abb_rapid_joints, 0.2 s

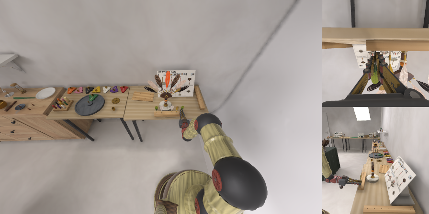R joints -8 19 83 68 -4 -69 -2, 697 109 61, 96 19 -18, -20 98 -5, 5. Torso joints 254. Base. Camera 52 206 938, 61 11 -79, 17 -98 0
MoveAbsJ [-7.8,18.8,82.7,67.9,-3.7,-69.3,-2.3], vmax, fine, tool0;
g_MoveTo 5.3;
Set_torso [253.9];
Set_base [0.0,0.0,0.0];

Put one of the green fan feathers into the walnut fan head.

MoveAbsJ [-7.8,16.3,82.4,69.9,-3.8,-68.6,-2.2], vmax, fine, tool0;
g_MoveTo 0.0;
Set_base [0.1,0.0,0.0];
